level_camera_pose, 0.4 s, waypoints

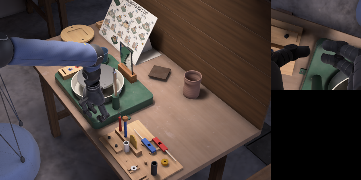R -186 1247 1260, -1 100 1, -74 -1 67, 22, tips 0 -23 158, 15 21 160, -15 22 160. Base. Camera 2106, 0 65 76, 100 0 0
R453812565499600501426499567022t500500500i500500500m500500500 B500500500

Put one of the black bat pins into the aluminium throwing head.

R469818552500600500420500560022i500500499
